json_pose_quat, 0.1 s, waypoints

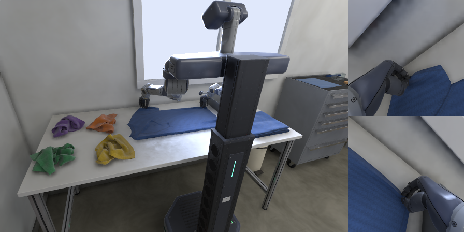R 612 -247 815, 3 1 -100, 100 0 3, 0, tips 17 43 122, 23 57 125, 5 56 125, -13 51 122, -28 53 109. L 718 227 815, 3 0 -100, -100 0 -3, 0, tips 15 -50 119, 21 -57 125, 4 -56 124, -12 -53 122, -28 -55 109. Base. Camera -720 511 1491, 83 -31 -46, -33 -94 4
{"right": {"position": [0.612, -0.247, 0.815], "rotation": [0.007, 0.707, 0.707, 0.011], "gripper": 0.000, "thumb": [0.017, 0.043, 0.122], "index": [0.023, 0.057, 0.125], "middle": [0.005, 0.056, 0.125], "ring": [-0.013, 0.051, 0.122], "little": [-0.028, 0.053, 0.109]}, "left": {"position": [0.718, 0.227, 0.815], "rotation": [0.011, -0.708, 0.706, -0.010], "gripper": 0.000, "thumb": [0.015, -0.050, 0.119], "index": [0.021, -0.057, 0.125], "middle": [0.004, -0.056, 0.124], "ring": [-0.012, -0.053, 0.122], "little": [-0.028, -0.055, 0.109]}, "base": [0.000, 0.000, 0.000]}

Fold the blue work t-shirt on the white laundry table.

{"right": {"position": [0.612, -0.246, 0.810], "rotation": [0.010, 0.707, 0.707, 0.009], "gripper": 0.001, "thumb": [0.021, 0.076, 0.101], "index": [0.019, 0.033, 0.114], "middle": [0.005, 0.046, 0.119], "ring": [-0.012, 0.051, 0.122], "little": [-0.028, 0.052, 0.109]}, "left": {"position": [0.717, 0.228, 0.810], "rotation": [0.012, -0.708, 0.707, -0.011], "thumb": [0.021, -0.075, 0.103], "index": [0.020, -0.034, 0.115], "middle": [0.004, -0.047, 0.119], "ring": [-0.012, -0.052, 0.122], "little": [-0.027, -0.055, 0.109]}}
